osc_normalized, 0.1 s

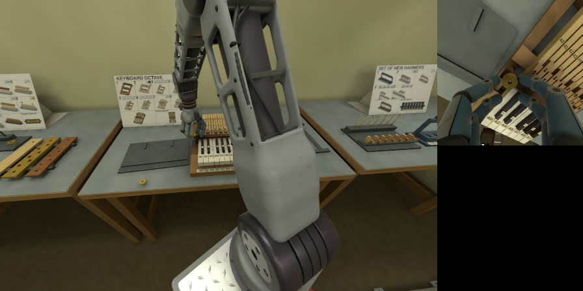R 810 -85 100, -7 -1 -100, 16 -99 0, 31, tips 18 -24 147, 18 24 147, -18 23 146, -18 -22 146. Base. Head -35 43. Camera 289 142 542, 60 -42 -68, -58 -82 0

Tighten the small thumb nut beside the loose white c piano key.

[0.015, -0.018, 0.000, 0.004, 0.005, 0.358, 0.50, 0.000, 0.000, 0.000, 0.000, 0.000, 0.000, 0.000, 0.000, 0.000, 0.000, 0.000, 0.000, 0.000, 0.000, 0.000, 0.000, 0.000]
